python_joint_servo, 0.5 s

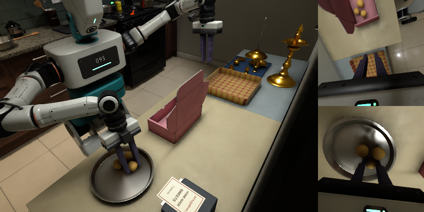R joints 96 40 -93 99 -99 84 -114, 536 -187 22, 26 -3 -97, 10 99 0, 35. L joints 139 56 -118 85 -66 98 -70, 479 364 217, 14 -6 -99, -98 10 -15, 23. Torso joints 269. Camera 923 -416 613, -56 56 -60, 73 68 -5
right.servo_j([1.674, 0.703, -1.619, 1.735, -1.729, 1.468, -1.997])
right.gripper.move(0.035)
left.servo_j([2.432, 0.982, -2.057, 1.489, -1.147, 1.706, -1.222])
left.gripper.move(0.023)
torso.move(0.269)

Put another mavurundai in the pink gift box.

right.servo_j([1.791, 0.609, -1.531, 1.757, -1.610, 1.606, -1.927])
right.gripper.move(0.032)
